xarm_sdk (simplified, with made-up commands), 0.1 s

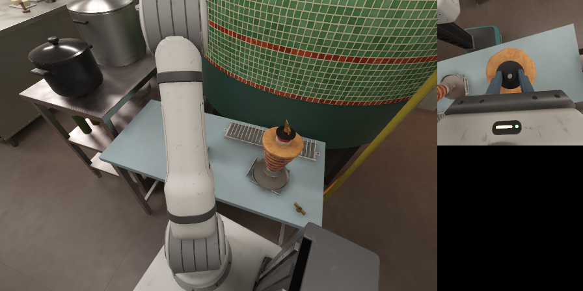R 374 -384 1087, 1 38 -93, 100 -2 0, 36. Base. Head -61 50. Camera -39 83 1587, 31 -56 -77, -88 -48 0
arm.set_servo_cartesian([373.6, -384.0, 1087.0, 179.8, -22.2, 88.8])
arm.set_gripper_position(276)
base.move(0.0, 0.0, 0.0)
head.move(-61.1, 50.5)

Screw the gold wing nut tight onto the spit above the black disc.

arm.set_servo_cartesian([372.1, -389.5, 1102.8, 179.8, -22.1, 88.8])
head.move(-61.0, 50.5)
